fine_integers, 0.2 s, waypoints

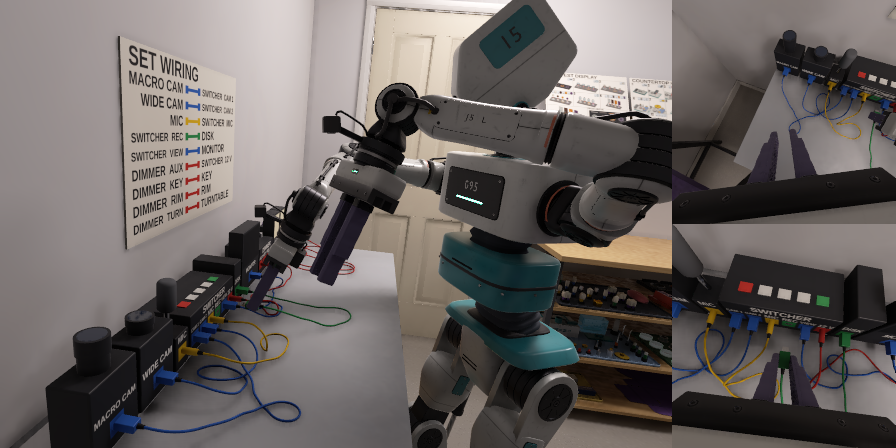R 629 -47 75, 38 -16 -91, -38 -92 1, 19. L 572 255 261, 38 4 -93, 10 -99 0, 21. Base. Camera 742 784 468, -32 -92 -23, -95 30 9
62851,-4680,7515,29308,-5807,6313,1880,57162,25467,26053,-30592,-1572,-5993,2123,0,0,0

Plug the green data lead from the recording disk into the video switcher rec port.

65094,-5489,5508,29225,-6150,6415,0,57160,25471,26066,-30601,-1568,-5990,2123,-11,1,-1
